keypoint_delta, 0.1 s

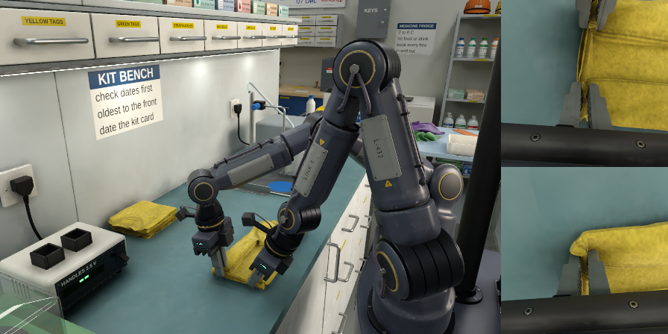R -68 550 797, 18 98 -2, 43 -6 90, 7. L 12 549 756, -40 88 26, 44 -6 90, 7. Base. Camera 567, 0 33 94, 100 -1 0

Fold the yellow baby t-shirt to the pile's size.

R500501500498500497502499505 L500500500503501503499502495
